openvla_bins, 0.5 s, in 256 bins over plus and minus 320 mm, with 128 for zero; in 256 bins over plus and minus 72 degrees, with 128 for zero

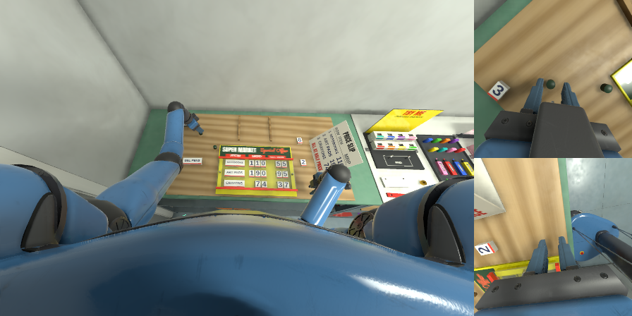R 379 159 790, 0 44 90, -3 90 -44, 24. L -230 -179 960, 27 23 93, 62 70 -35, 38. Base. Camera 1667, 0 -44 -90

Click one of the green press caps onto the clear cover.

128 128 128 128 128 128 64 128 130 134 128 128 128 102 128 128 128
